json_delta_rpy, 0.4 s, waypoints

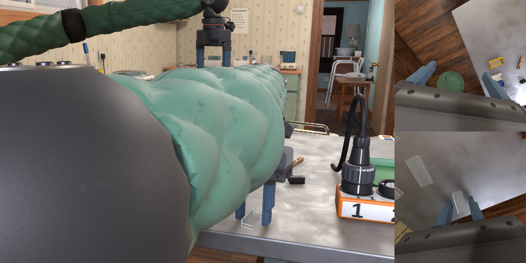R 551 -494 15, 0 0 -100, 40 -92 0, 36. L 852 1 210, 0 0 -100, 0 -100 0, 110. Camera 115 -923 300, 58 78 -23, 81 -59 1

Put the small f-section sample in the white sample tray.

{"right": {"position": {"x": 0.0, "y": 0.0, "z": -0.1}, "rotation": {"roll": 0.0, "pitch": 0.0, "yaw": -0.1}, "grip": 0.10}, "left": {"position": {"x": 0.2, "y": 0.1, "z": -0.1}, "rotation": {"roll": -0.1, "pitch": -0.1, "yaw": 0.0}}}
